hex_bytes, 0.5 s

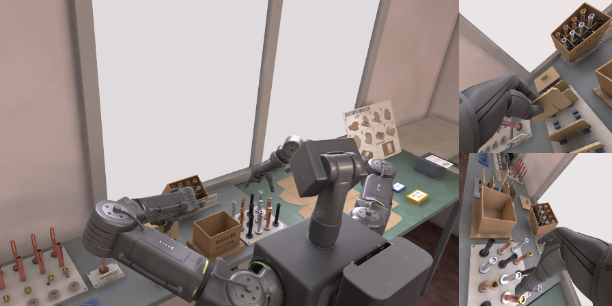R 167 780 1231, 0 100 0, -99 -1 13, 60, tips 13 -11 103, 13 88 104, 5 37 62, -9 34 56, -18 33 50. L -142 808 1002, -6 100 6, 68 8 -72, 0, tips 13 -33 105, 14 -44 106, 5 -36 58, -8 -34 52, -17 -33 47. Base. Camera 952, 4 46 88, 100 -8 0

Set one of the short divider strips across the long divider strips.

80080080080080080041080080080080080080080080080080080080080080080080C77B75B7FC847BB8FE38008008008008008008007F37EC8017F57EC7F97F37EE800800800
